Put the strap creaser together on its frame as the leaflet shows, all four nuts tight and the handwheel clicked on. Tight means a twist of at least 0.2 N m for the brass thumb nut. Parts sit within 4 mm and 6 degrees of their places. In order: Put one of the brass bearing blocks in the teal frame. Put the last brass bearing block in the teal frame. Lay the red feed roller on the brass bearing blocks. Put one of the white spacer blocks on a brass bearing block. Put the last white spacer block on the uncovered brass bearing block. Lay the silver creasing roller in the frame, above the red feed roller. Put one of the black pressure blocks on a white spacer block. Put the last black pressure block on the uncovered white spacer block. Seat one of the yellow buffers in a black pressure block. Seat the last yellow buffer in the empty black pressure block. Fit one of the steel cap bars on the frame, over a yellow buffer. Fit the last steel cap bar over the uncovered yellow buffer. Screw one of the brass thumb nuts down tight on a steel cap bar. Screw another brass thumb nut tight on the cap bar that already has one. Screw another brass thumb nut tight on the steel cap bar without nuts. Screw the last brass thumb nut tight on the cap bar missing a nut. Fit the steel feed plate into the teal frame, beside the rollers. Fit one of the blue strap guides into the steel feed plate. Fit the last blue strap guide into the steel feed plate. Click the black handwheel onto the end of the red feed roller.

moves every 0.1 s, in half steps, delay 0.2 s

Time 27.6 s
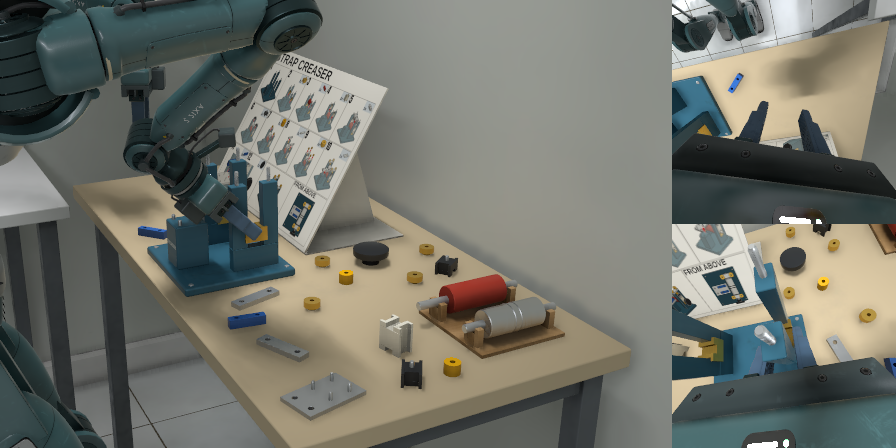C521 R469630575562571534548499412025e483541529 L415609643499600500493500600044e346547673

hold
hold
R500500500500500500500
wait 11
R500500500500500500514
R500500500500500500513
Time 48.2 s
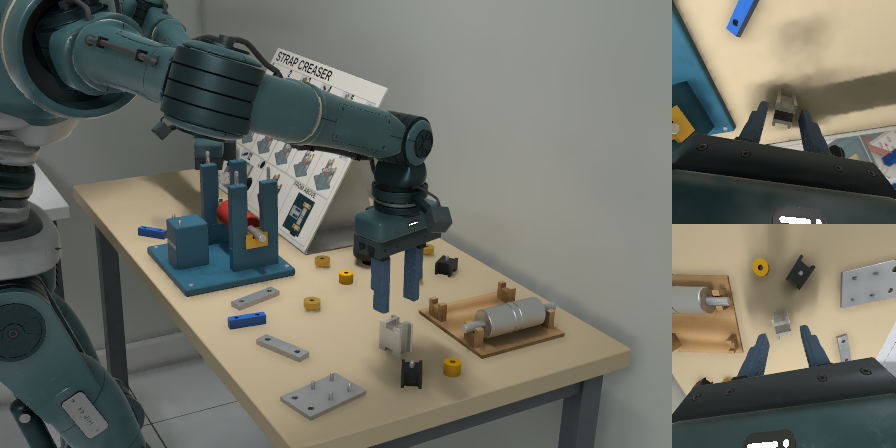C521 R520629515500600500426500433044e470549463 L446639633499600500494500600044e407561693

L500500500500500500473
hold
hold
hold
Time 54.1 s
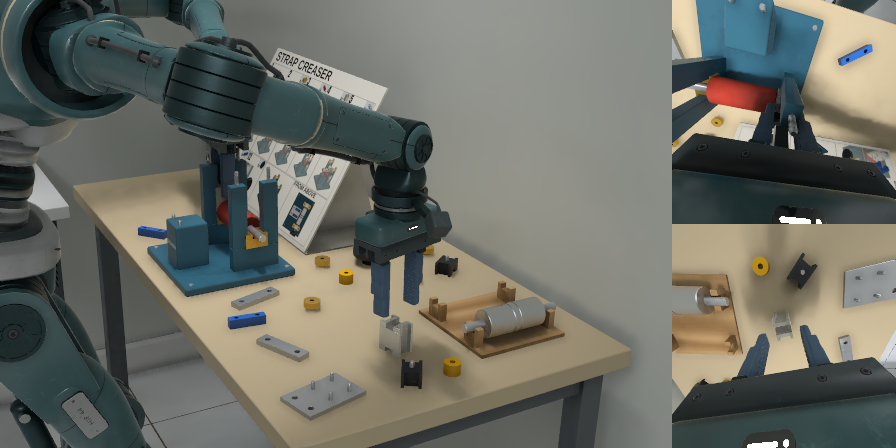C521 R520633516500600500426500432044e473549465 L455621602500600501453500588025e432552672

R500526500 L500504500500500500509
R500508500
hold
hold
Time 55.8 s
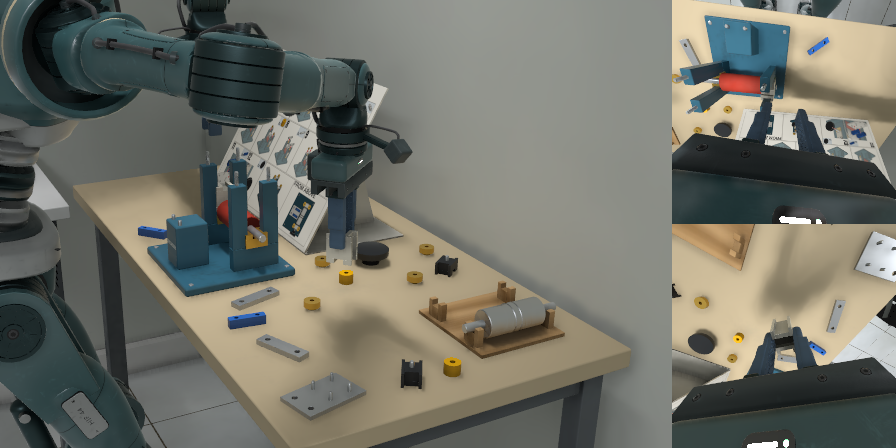C521 R499614541500600500473500404025e478546470 L448599613501600500471500596037e422541683

R440448571500454502500 L450564569500538500500e424528556
R438448573500454500500 L452564568500536500500
R438448573500454500500 L452564568500536500500
R438450573500454502500 L450566569500538500500
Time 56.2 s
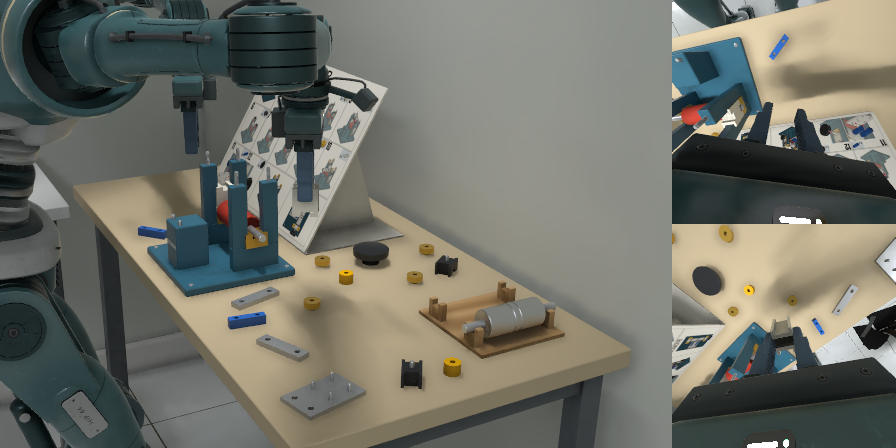C521 R488604554500600499502499400025e484541477 L439611625501600500495500600032e410547692

R440450571500456502500 L452564568500538500500
R442458568500458502500e525456587 L452564568500536500500
R448472561500462502500 L455562563502534500503
R468500538500476500500 L465556547502526500500
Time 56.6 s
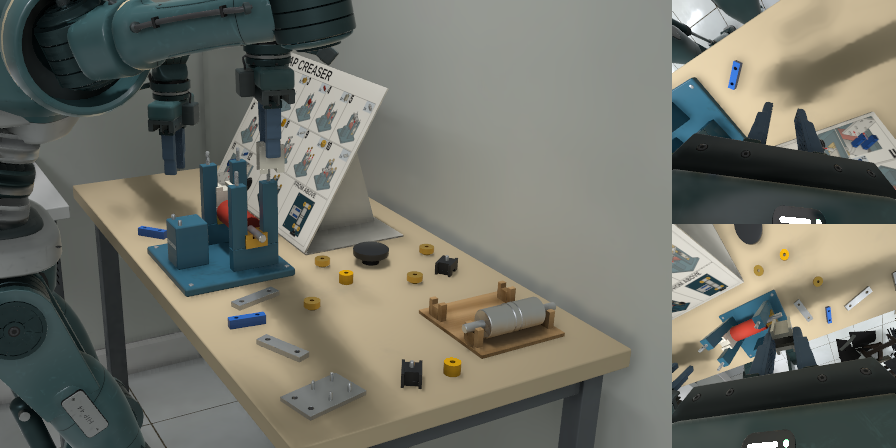C521 R473593570500600499538499407025e494530499 L427627642501600500526500597032e385554702

R489526515502490500500 L481546525500514500495
R500528500 L494526510500506502500
R500516500 L498508502
L500500500
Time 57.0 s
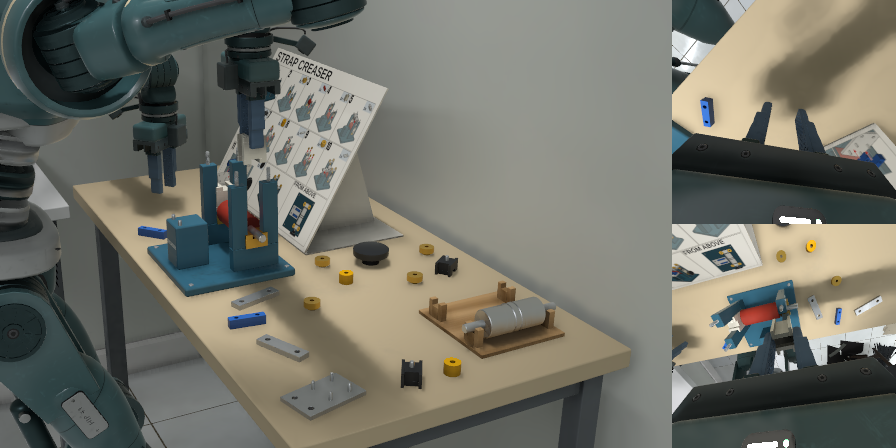C521 R469595575500600499548499412025e496530506 L422636648500600500538500592030e376557703

hold
hold
hold
hold
hold
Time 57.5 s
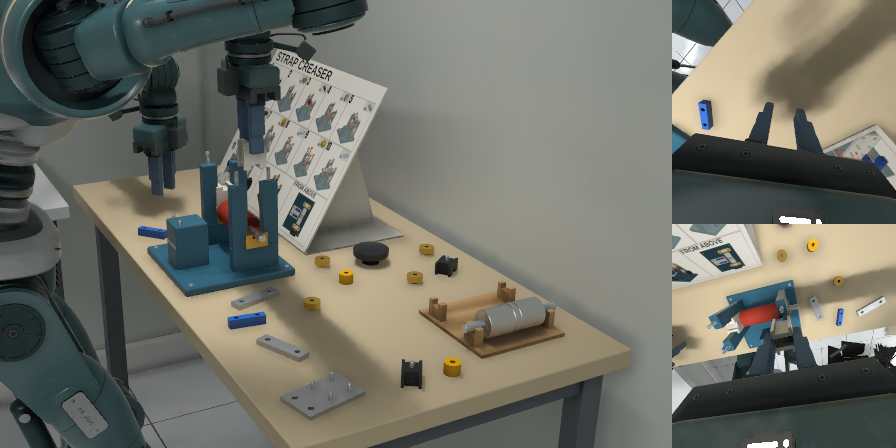C521 R469596575500600500548499412025e496530506 L422636648500600500538500592030e377557703

R502504500
R502508498
R500512498
R500512498498502500500
R500510498
R500510500
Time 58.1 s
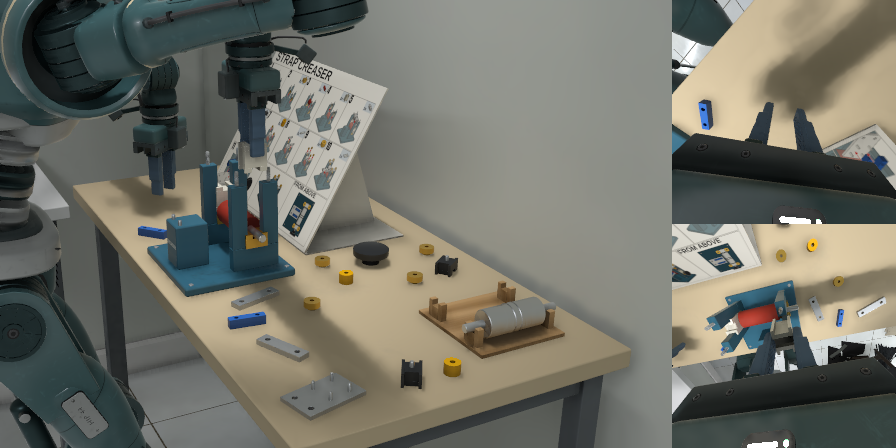C521 R469598575500600499548499412025e497531507 L422636648500600500538500592030e377557703

R500510500
R502510500
R502510500
R500512500
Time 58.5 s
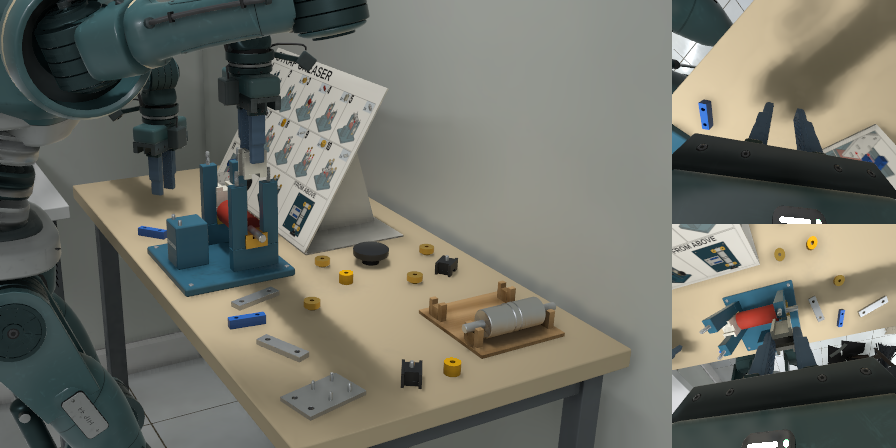C521 R469600575500600499547499412025e497532507 L422636648500600500538500592030e377557703

R498512500
R500510498
R500510498
R500510500
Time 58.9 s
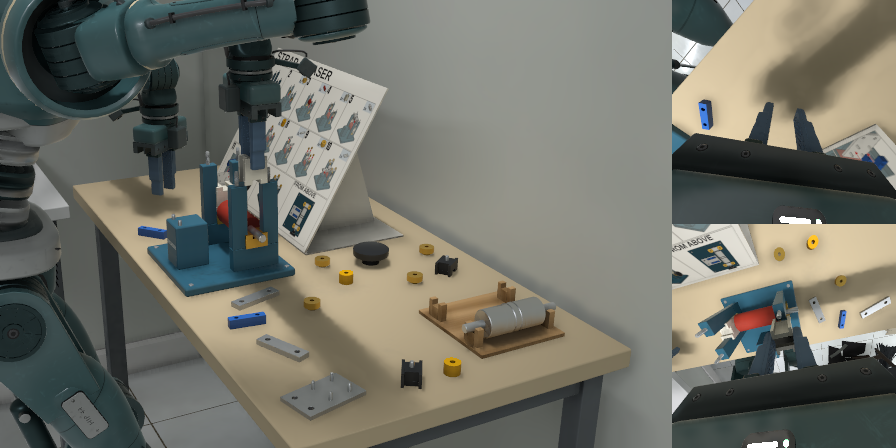C521 R469602575500600499547499412025e497533507 L422636648500600500538500592030e377557703

hold
hold
hold
R500524500
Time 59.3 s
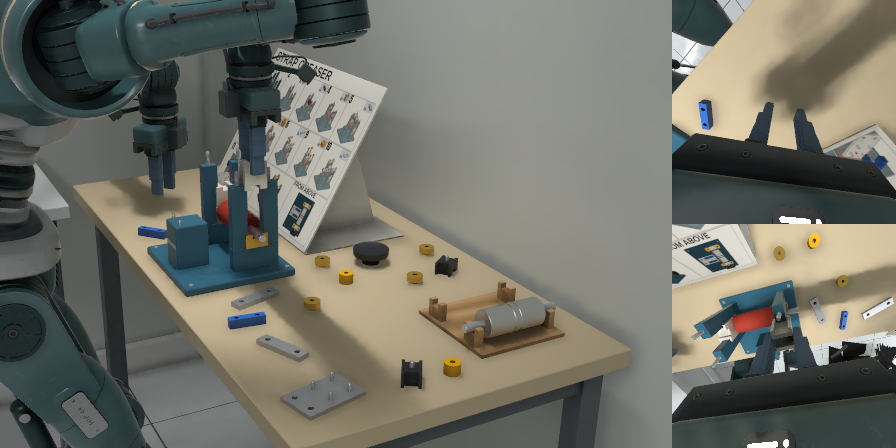C521 R469604575500600499547499412025e498534507 L422636648500600500538500592030e377557703

R500550500
R500564500
R500566498e507530511
R500558498e505522513
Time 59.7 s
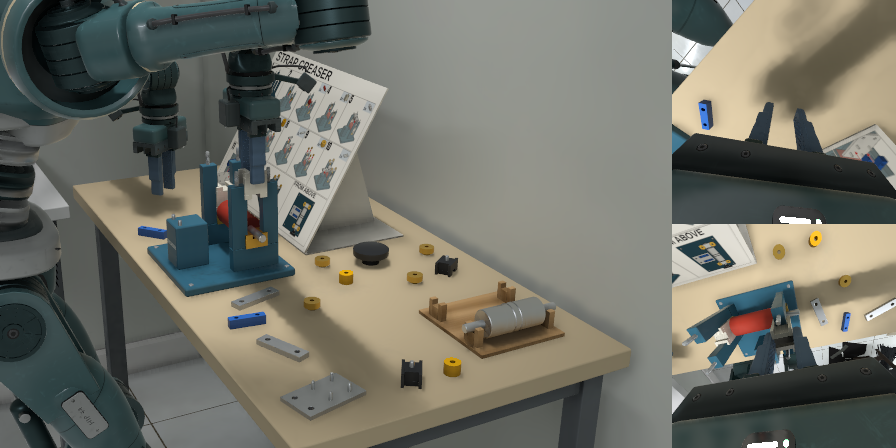C521 R469611575500600499547499412025e499539509 L422636648500600500538500592030e377557703

R500544500e505518511
R502524500e502516502
Re500508500
hold
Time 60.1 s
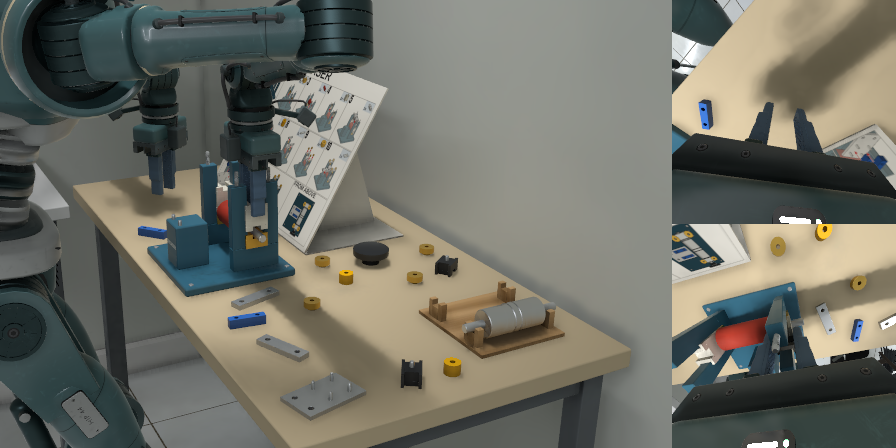C521 R469621575500600499547499412025e500542511 L422636648500600500538500592030e377557703

R500504500500500500500
hold
R500500500
hold
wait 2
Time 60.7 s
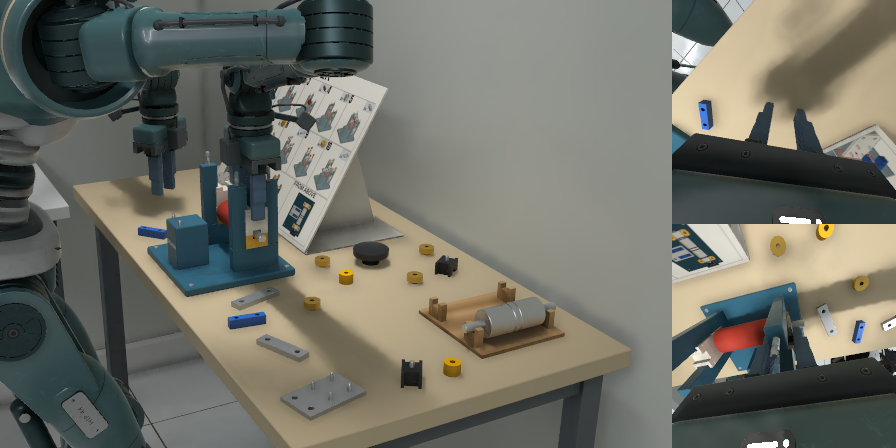C521 R469622575500600499547499412025e500543511 L422636648500600500538500592030e377557703

R500500500500500500514
R500500500500500500509
hold
hold
R500498500
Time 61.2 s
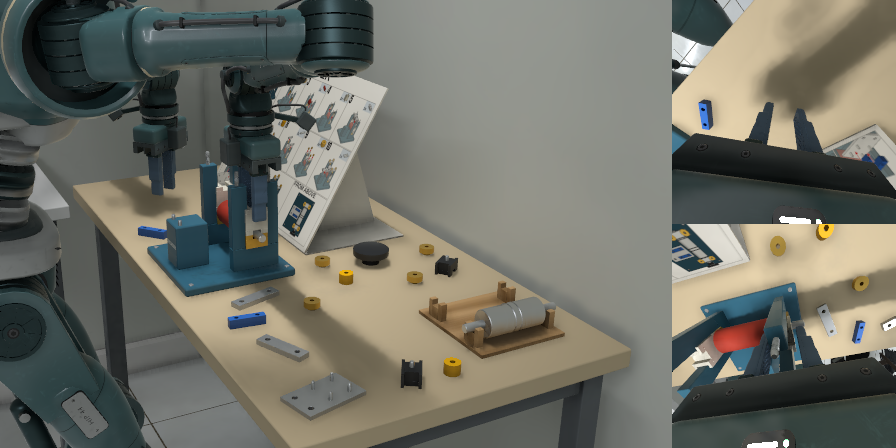C521 R469622575500600499547499412037e500543511 L422636648500600500538500592030e377557703

R500480500
R502454500
R502430500
R505416497500500500505
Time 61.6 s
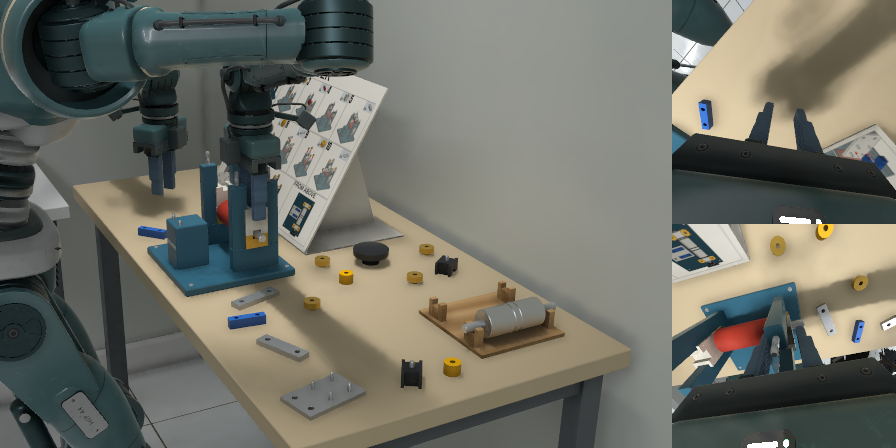C521 R469619575500600499547499412034e499541510 L422636648500600500538500592030e377557703

R526418486
R549432473
R573458459e472488428
R589482449
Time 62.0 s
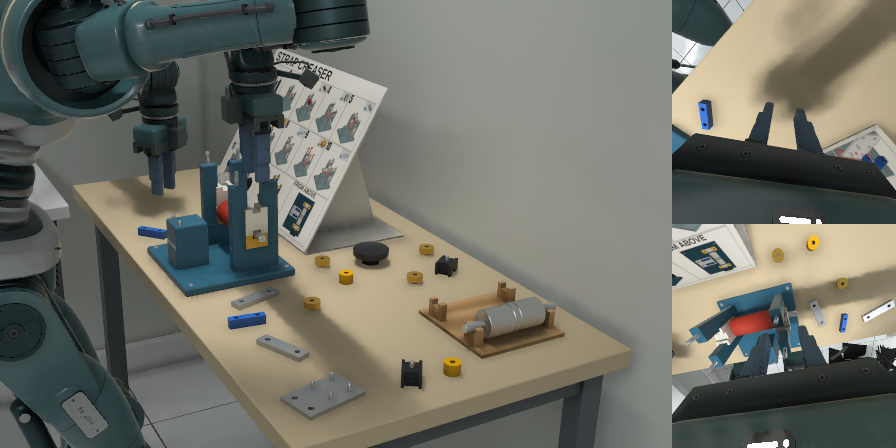C521 R473602573501600499548499412039e496534501 L422636648500600500538500592030e377557703

R600498445
R600504443500500498505
R600510443
R596514446500500498503
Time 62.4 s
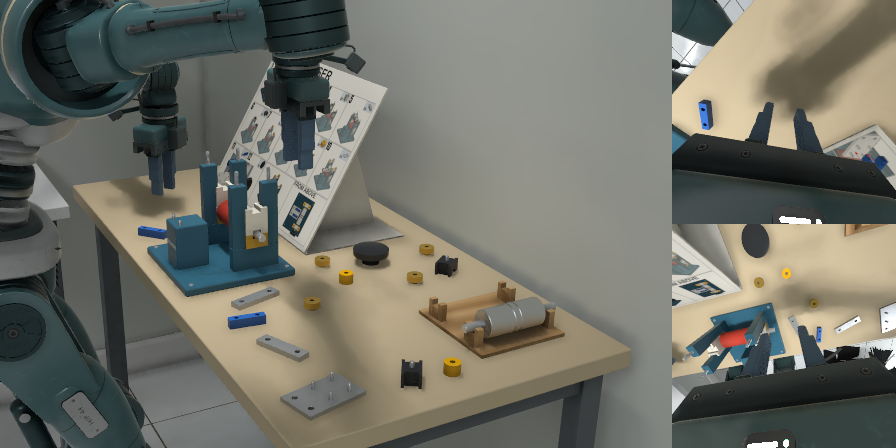C521 R492598563500600500547500412039e489537486 L422636648500600500538500592030e377557703

R598522445
R598526445500500500503
R595532446e497506495
R595536448500500498503
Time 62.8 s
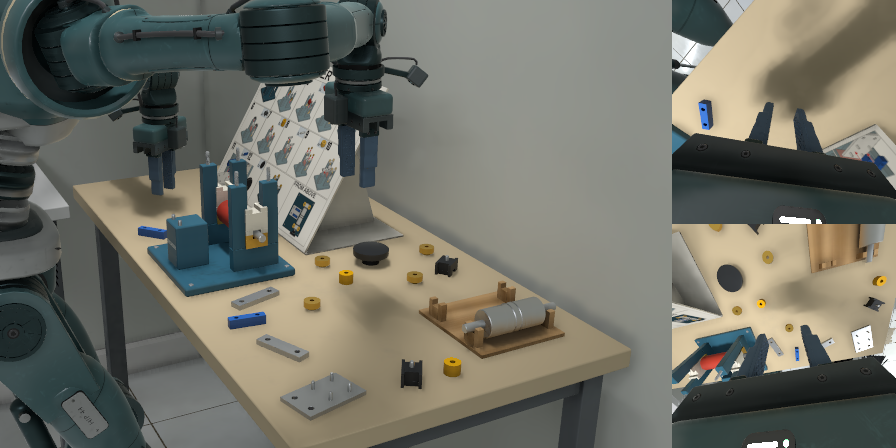C521 R510601553501600500548500412046e487540481 L422636648500600500538500592030e377557703

R593540450
R590546451
R590550451
R590552451500500498505
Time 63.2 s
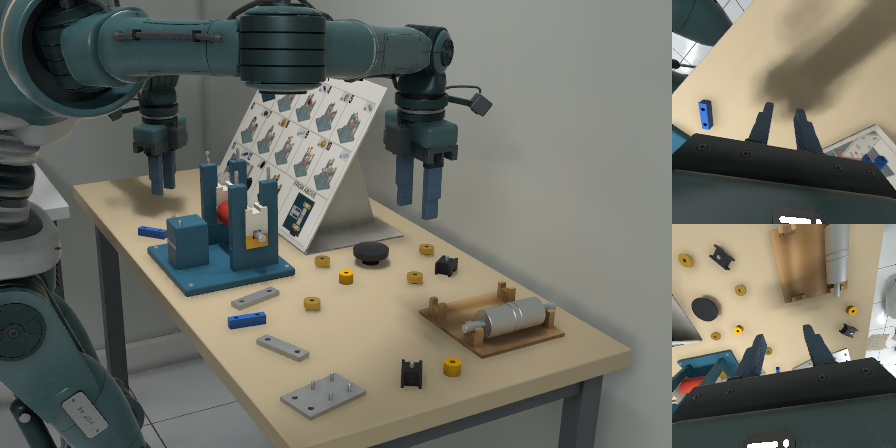C521 R533609540500600500547500412052e487543481 L422636648500600500538500592030e377557703

R588550454
R586550454
R566548467
R539542481
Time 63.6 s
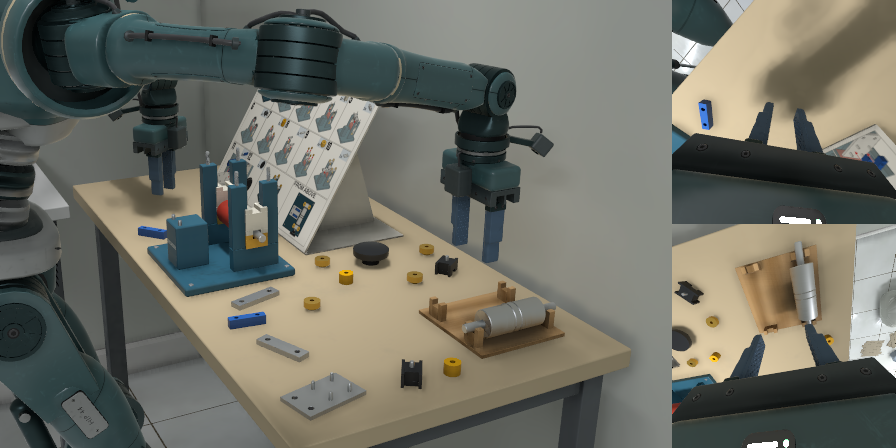C521 R552620530500600500547500412057e492548489 L422636648500600500538500592030e377557703

R517530494
R508516498
hold
hold
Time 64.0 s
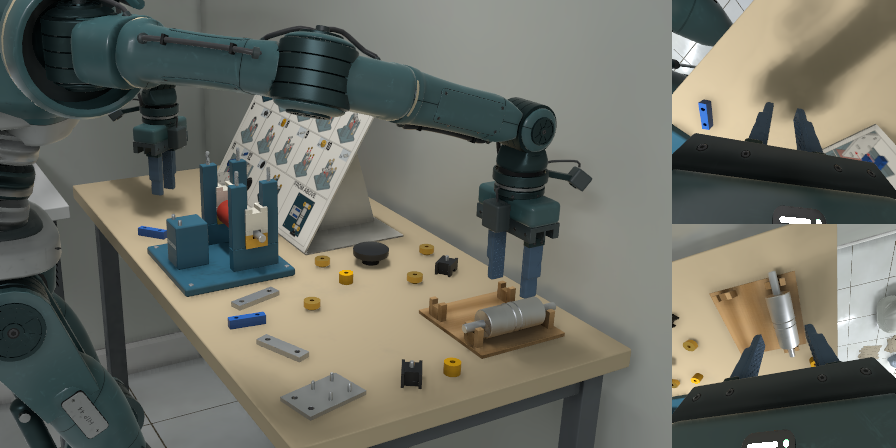C521 R559628526501600501547500412057e494551493 L422636648500600500538500592030e377557703

hold
hold
hold
R500520502500500502500
R501538504498500502500
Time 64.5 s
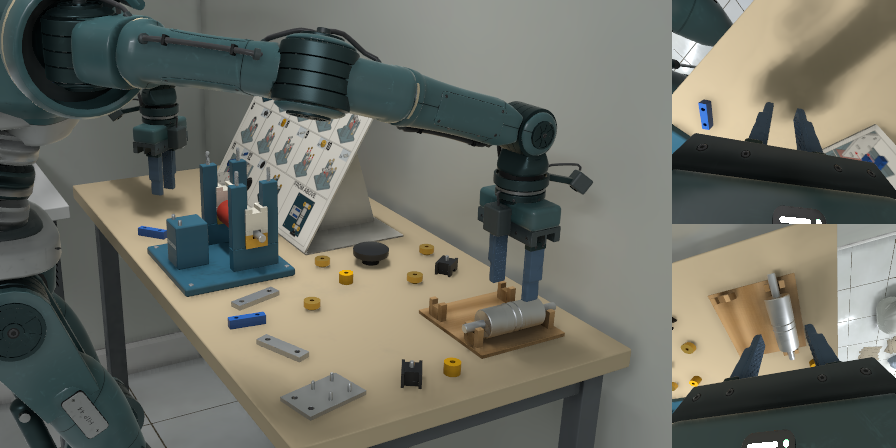C521 R559628526501600500547500412057e494551493 L422636648500600500538500592030e377557703

R501546504
R500542500
R498540500
R500534500500500500473
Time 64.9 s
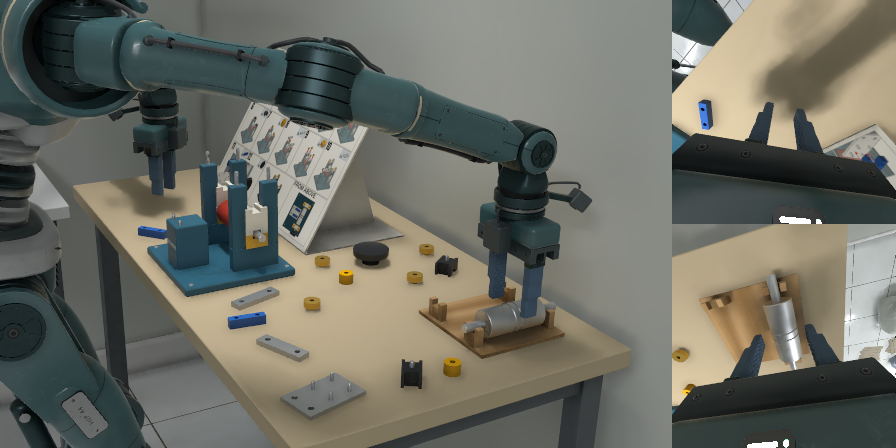C521 R560636526500600500547500412057e495554496 L422636648500600500538500592030e377557703

R500520500
hold
hold
hold
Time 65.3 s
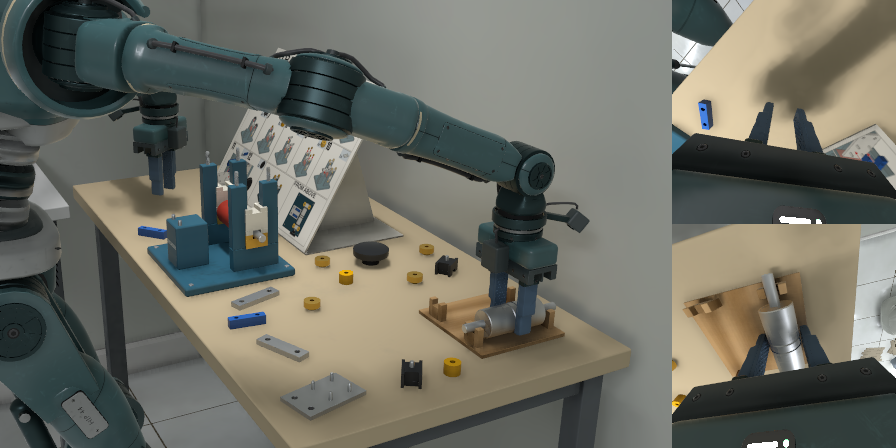C521 R559641526500600500547500412039e496558498 L422636648500600500538500592030e377557703

hold
R500496502
R498472502500498500500
R492446508502494500500
R465436526502482500500e490456465
R434442545500470500500
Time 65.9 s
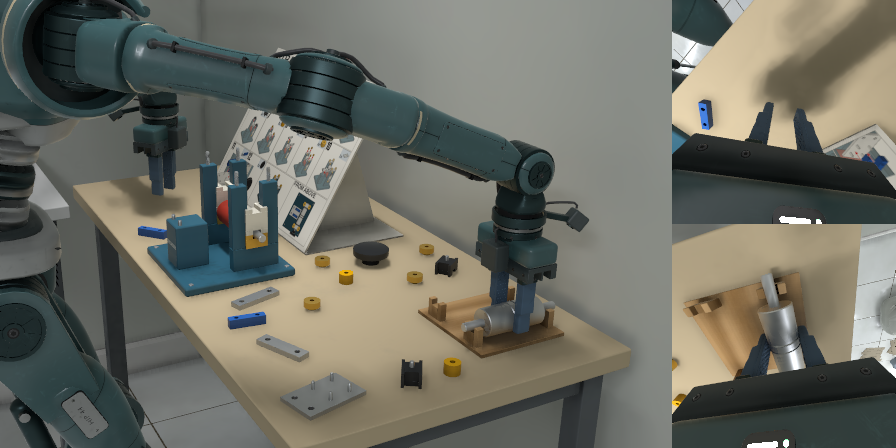C521 R559638527500600500548500413039e495555496 L422636648500600500538500592030e377557703

R419448557500462500500
R415450560500458500500
R417452558500458502500
R415452560500458502500
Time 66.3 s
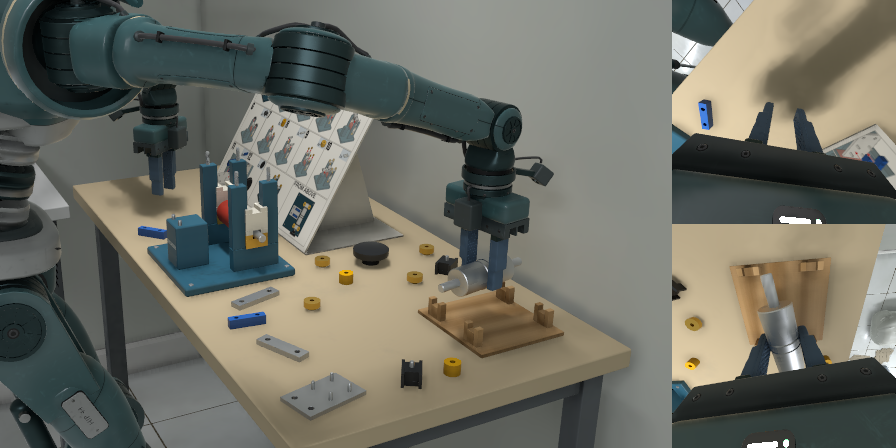C521 R545626536500600500567500426039e491547487 L422636648500600500538500592030e377557703

R415452560500458502500
R415454560500460500500
R415454560500460500500e504482509
R413454560500458502500e508478517
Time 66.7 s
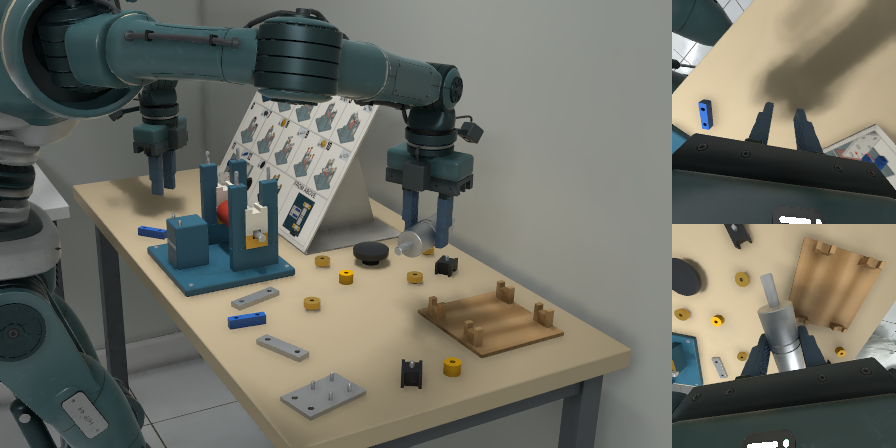C521 R527617548500600500586500449039e490544485 L422636648500600500538500592030e377557703

R411456561500458502500e512480524
R411460559500458500500e512480528
R411460559500458500500e514476536
R410462557500458502500
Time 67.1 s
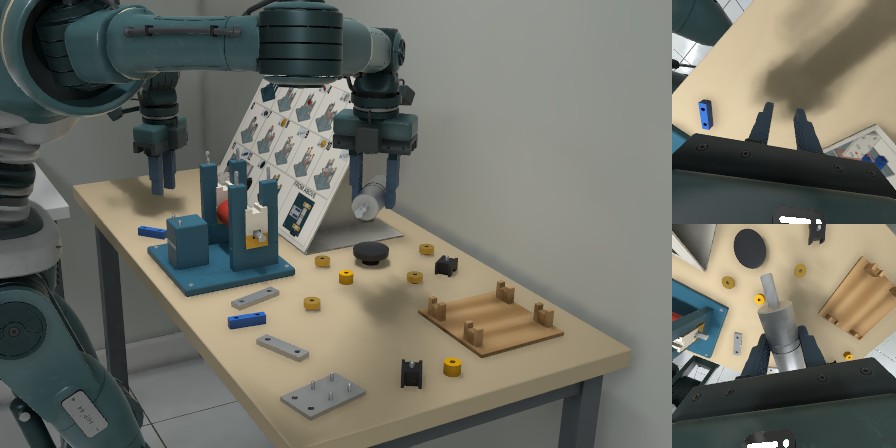C521 R508608560500600500597500478039e492540489 L422636648500600500538500592030e377557703

R407466560500458502500
R407468560500460502500
R406472558500460500500
R406474556500460500500
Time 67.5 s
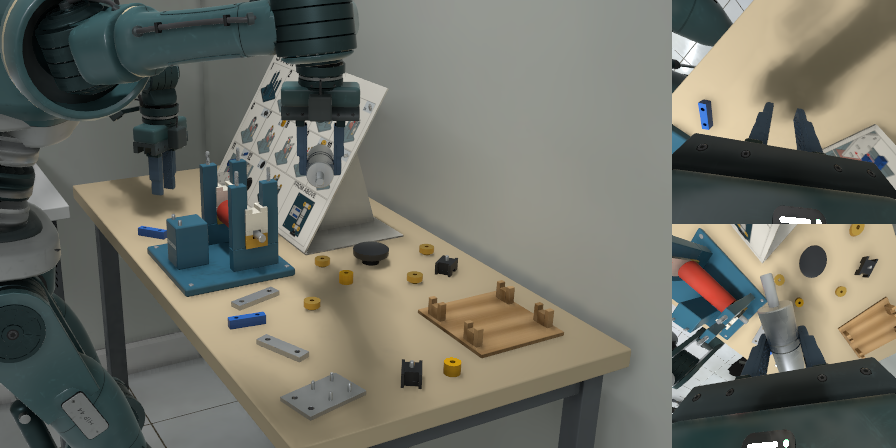C521 R492602571500600500600500505039e494536496 L422636648500600500538500592030e377558703

R406480556500458502500e515474585
R413490552500462502500e509478588
R433516540500472502500e508494572
R458540524500484502500
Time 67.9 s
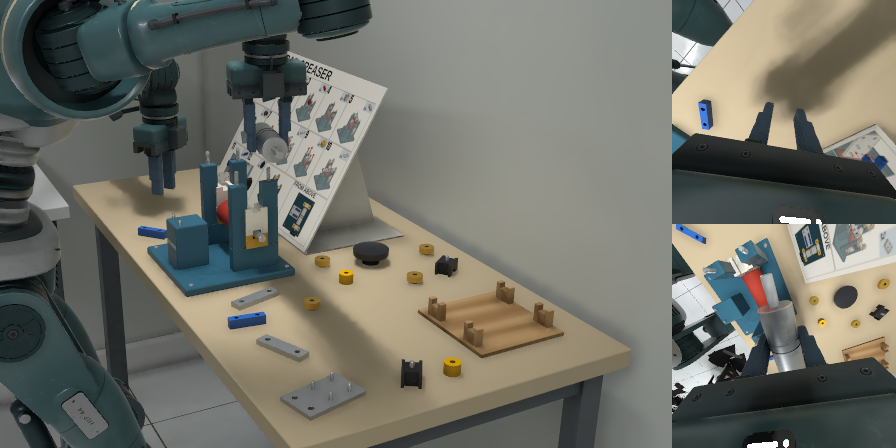C521 R472597582500600499594500534039e498531513 L422636648500600500538500592030e377557703

R482550512500492502500
R495544503
R500528500502500500500
R502512500
